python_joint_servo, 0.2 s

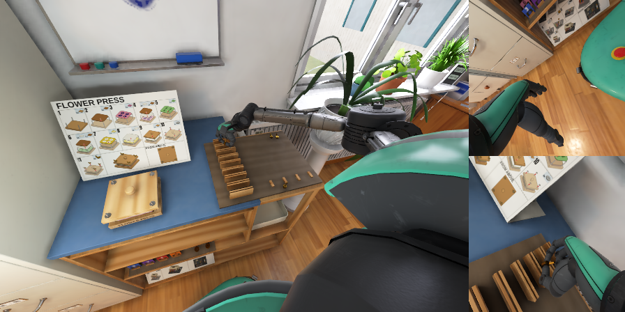R joints 65 60 -79 83 66 -39 17, 580 -329 868, -1 -1 -100, 98 21 -1, 2, tips 18 34 106, 21 57 108, 6 45 63, -10 42 56, -22 42 51. L joints -15 39 -54 57 -44 -21 100, 50 374 457, -34 19 -92, -94 -2 34, 96, tips 15 12 123, 21 -106 124, 4 -106 125, -13 -107 122, -28 -104 102. Torso joints 311. Base. Head -33 43. Camera 96 -45 1369, 58 -40 -71, -54 -84 3
right.servo_j([1.136, 1.047, -1.376, 1.444, 1.158, -0.688, 0.299])
right.gripper.move(0.002)
right.move_thumb(0.018, 0.034, 0.106)
right.move_index(0.021, 0.057, 0.108)
right.move_middle(0.006, 0.045, 0.063)
right.move_ring(-0.010, 0.042, 0.056)
right.move_little(-0.022, 0.042, 0.051)
left.servo_j([-0.267, 0.679, -0.937, 0.999, -0.762, -0.363, 1.740])
left.gripper.move(0.096)
left.move_thumb(0.015, 0.012, 0.123)
left.move_index(0.021, -0.106, 0.124)
left.move_middle(0.004, -0.106, 0.125)
left.move_ring(-0.013, -0.107, 0.122)
left.move_little(-0.028, -0.104, 0.102)
torso.move(0.311)
base.move(0.000, 0.000, 0.000)
head.move(-0.571, 0.746)

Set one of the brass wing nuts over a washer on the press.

right.servo_j([1.133, 1.003, -1.369, 1.539, 1.069, -0.730, 0.386])
right.gripper.move(0.000)
right.move_thumb(0.019, 0.043, 0.102)
right.move_index(0.021, 0.047, 0.103)
right.move_ring(-0.011, 0.042, 0.056)
